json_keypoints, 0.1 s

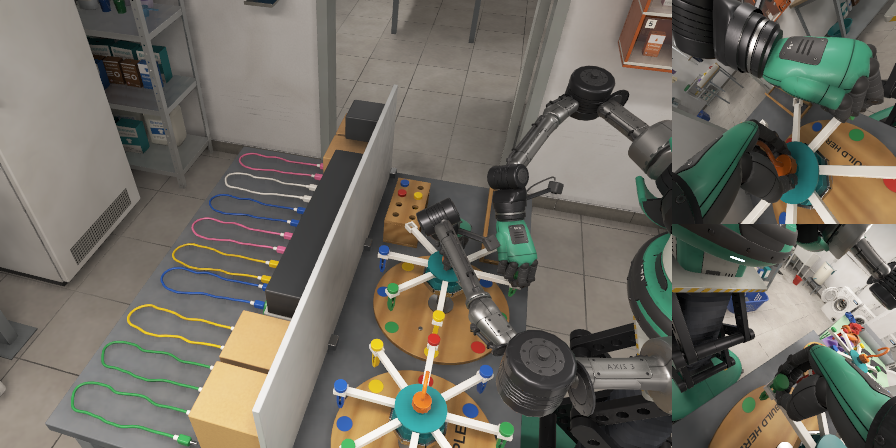R 315 -50 144, -2 1 -100, -43 90 2, 2, tips 13 38 122, 24 61 125, 6 49 121, -10 43 56, -22 42 51. L 452 -55 157, 2 1 -100, 27 96 1, 23, tips 15 -25 124, 20 -63 125, 4 -63 125, -12 -57 122, -28 -60 109. Base. Camera 451 790 1023, 22 -70 -68, -96 -29 -1
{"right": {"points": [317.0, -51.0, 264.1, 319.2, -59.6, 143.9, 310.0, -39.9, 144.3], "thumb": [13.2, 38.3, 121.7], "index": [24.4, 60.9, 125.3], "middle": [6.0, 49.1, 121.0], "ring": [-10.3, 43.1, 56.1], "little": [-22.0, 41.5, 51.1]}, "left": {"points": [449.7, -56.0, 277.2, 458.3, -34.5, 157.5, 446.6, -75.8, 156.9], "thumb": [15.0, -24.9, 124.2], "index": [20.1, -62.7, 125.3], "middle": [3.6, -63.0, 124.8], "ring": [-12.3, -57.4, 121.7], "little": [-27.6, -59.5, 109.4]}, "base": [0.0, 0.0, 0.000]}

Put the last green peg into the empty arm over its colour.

{"right": {"points": [318.0, -51.2, 261.3, 318.9, -58.9, 141.1, 310.2, -40.6, 141.6], "thumb": [13.7, 40.3, 121.2], "index": [23.3, 59.0, 124.9], "middle": [6.0, 49.2, 121.0], "ring": [-10.7, 42.6, 55.5], "little": [-21.6, 41.4, 51.3]}, "left": {"points": [453.8, -55.3, 262.7, 458.7, -39.9, 143.0, 451.2, -66.8, 142.5], "thumb": [19.7, -63.1, 108.2], "index": [20.0, -41.1, 117.2], "middle": [4.4, -52.1, 120.8], "ring": [-12.3, -57.3, 121.8], "little": [-27.5, -59.5, 109.4]}, "base": [0.0, -0.1, 0.000]}
